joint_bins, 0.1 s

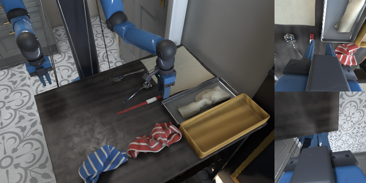R joints -33 0 106 0 -106 2, 376 -26 82, 0 -1 -100, 51 -86 0, 14. L joints 41 12 90 0 -99 72, 413 510 81, 4 4 -100, 91 40 6, 38. Torso joints 704. Base. Camera 1026 428 790, -65 -4 -76, -5 100 -1

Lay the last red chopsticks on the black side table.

128 128 128 128 128 128 38 121 125 129 128 126 143 93 128 128 128 128
